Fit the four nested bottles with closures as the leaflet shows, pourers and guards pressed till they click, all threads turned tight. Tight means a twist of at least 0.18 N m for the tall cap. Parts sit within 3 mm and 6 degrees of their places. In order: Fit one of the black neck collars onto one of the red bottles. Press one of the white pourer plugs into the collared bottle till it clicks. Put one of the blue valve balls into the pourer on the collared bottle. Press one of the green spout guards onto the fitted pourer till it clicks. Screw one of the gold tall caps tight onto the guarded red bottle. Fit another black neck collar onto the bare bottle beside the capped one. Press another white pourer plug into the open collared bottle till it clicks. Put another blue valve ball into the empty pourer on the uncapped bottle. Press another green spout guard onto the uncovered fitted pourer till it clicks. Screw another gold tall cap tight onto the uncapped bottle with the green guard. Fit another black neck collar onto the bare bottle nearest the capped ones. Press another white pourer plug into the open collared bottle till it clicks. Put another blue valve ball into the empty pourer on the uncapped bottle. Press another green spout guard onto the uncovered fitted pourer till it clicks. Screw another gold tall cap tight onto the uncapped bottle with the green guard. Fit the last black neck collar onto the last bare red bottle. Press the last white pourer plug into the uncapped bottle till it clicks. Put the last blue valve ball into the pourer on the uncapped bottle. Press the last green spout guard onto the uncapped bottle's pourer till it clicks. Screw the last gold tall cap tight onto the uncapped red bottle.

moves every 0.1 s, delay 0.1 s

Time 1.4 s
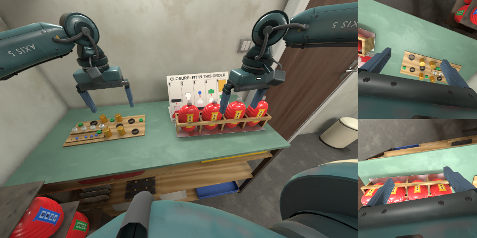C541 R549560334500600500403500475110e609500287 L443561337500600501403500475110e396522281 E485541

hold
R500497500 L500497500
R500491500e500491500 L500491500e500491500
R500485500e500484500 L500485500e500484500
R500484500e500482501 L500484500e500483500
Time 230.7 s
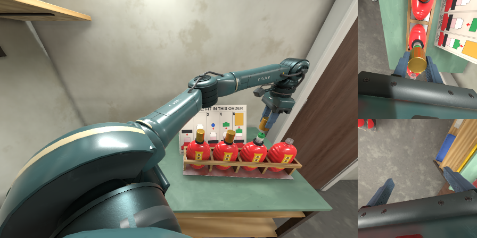C533 R613563217500600501445500583110e589502146 L593573355500600500514500599035e520532340 E556532

L500507502
hold
hold
hold
L500502500
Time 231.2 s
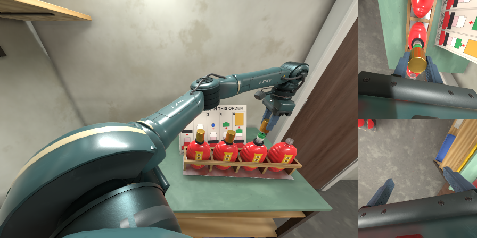C533 R613563217500600501445500583110e589502146 L593574355501600500515500599035e520533340 E556532

L499504500
L499505500
L499506500
L500506499
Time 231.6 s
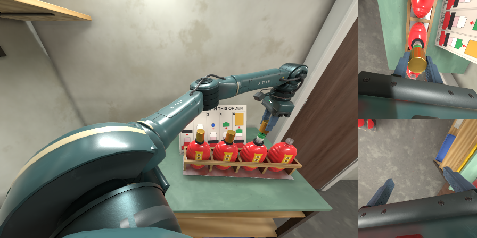C533 R613563217500600501445500583110e589502146 L593576355501600500515500599035e520534341 E556532

L500506500
L500505500
L500505500
L500506500
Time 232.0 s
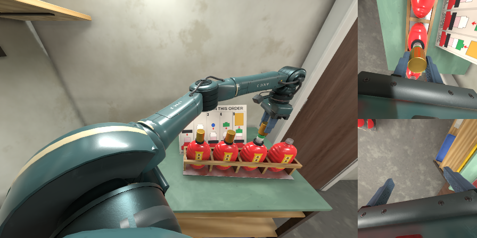C533 R613563217500600501445500583110e589502146 L593578355500600500515500599035e519535341 E556532

L500506500
L500506500
L500506500
L500506500
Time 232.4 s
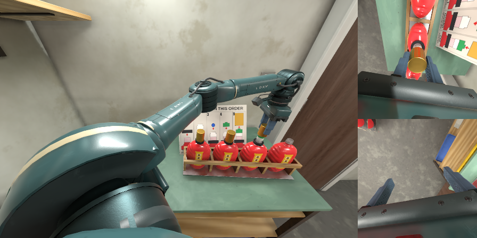C533 R613563217500600501445500583110e589502146 L593581355501600500515500599035e519536341 E556532

L500505500
L500505500
L500506500
L500506500
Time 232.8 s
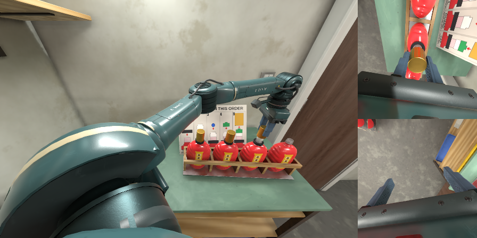C533 R613563217500600501445500583110e589502146 L593583355500600500515500599035e519537342 E556532

L500506500
L500506500
L500506500
L500505500
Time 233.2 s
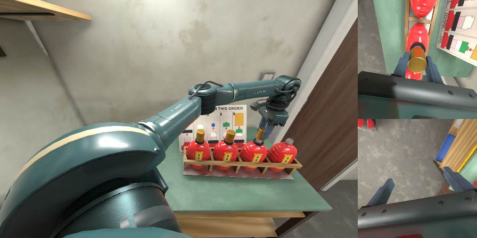C533 R613563217500600501445500583110e589502146 L593586355501600500515500599035e519538342 E556532

L500505500
L500506500
L500506500
L500504500
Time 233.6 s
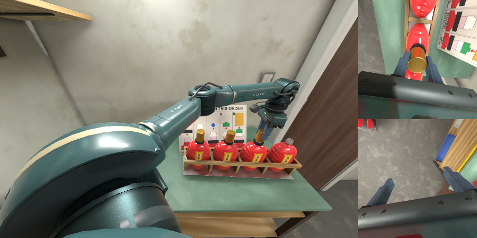C533 R613563217500600501445500583110e589502146 L593588355500600500515500599035e519540342 E556532

hold
hold
L500502500500523500500
L500502500500546500500
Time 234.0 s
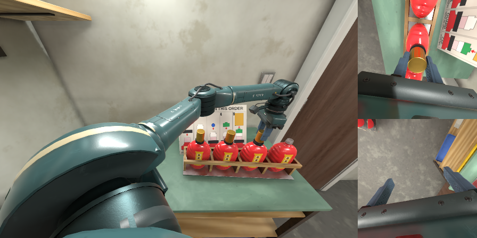C533 R613563217500600501445500583110e589502146 L593589355500600500526500597035e519540342 E556532

L500502500500556500500
L500502500500557500500
L500502500500558500500
L500502500500558500500
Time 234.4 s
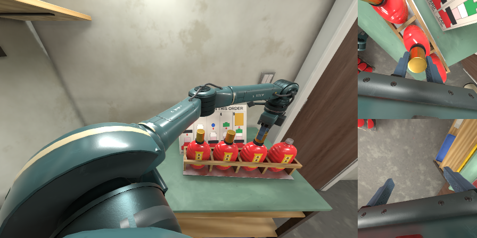C533 R613563217500600501445500583110e589502146 L593589355500600500588499548035e519540342 E556532

L500502500500558500500
L500502500500558500500
L500502500500557500500
L500502500500558500500
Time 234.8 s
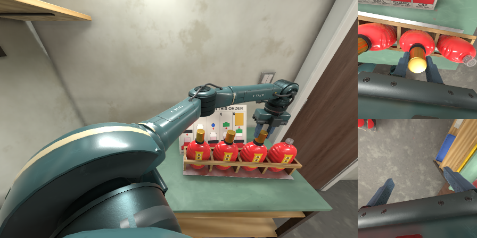C533 R613563217500600501445500583110e589502146 L593589355501600500595500468035e519540342 E556532

L500502500500558500500
L500502500500558500500
L499502500500557500500
L499502500500558500500
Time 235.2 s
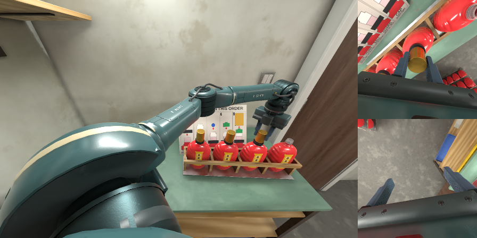C533 R613563217500600501445500583110e589502146 L593589355501600500541500409035e519540342 E556532

L499502500500558500500
L500502500500558501500
L500502500500558501500
L500502500500558500500
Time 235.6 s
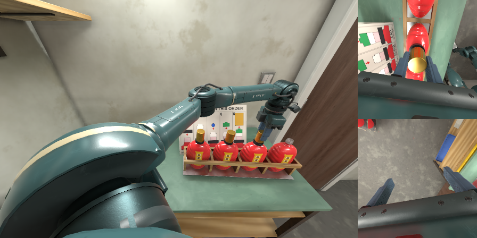C533 R613563217500600501445500583110e589502146 L593589355500600500460500408035e519540342 E556532

L499502500500557500500
L499502500500557500500
L500502501500558500500
L500502501500558500500
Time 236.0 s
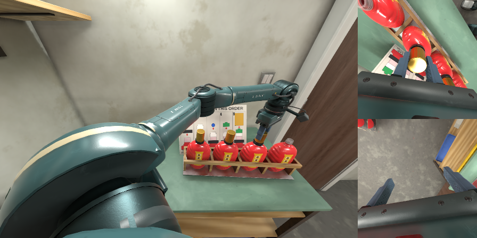C533 R613563217500600501445500583110e589502146 L593589355501600500405501468035e519540342 E556532

L500502500500557500500
L500502500500558500500
L500502501500558500500
L500502501500558500500
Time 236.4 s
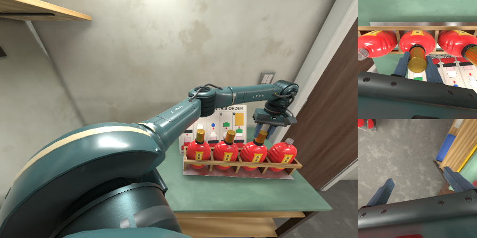C533 R613563217500600501445500583110e589502146 L593589355500600500412500548035e519540342 E556532

L500502500500557500500
L500502500500553500500
L500502500500535500500
L500502500500510500510
